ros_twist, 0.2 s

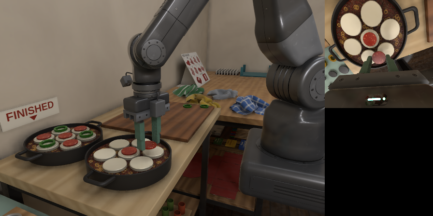R 389 172 79, 0 -1 -100, -31 -95 1, 41. Base. Camera 140 616 320, 41 -87 -29, -91 -42 -1

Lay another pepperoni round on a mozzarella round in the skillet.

twist: {linear: {x: 0.001, y: 0.125, z: -0.027}, angular: {x: 0.00, y: 0.00, z: 0.00}}
gripper: {position: 0.040}
cmd_vel: {linear: {x: 0.000, y: 0.000}, angular: {z: 0.00}}
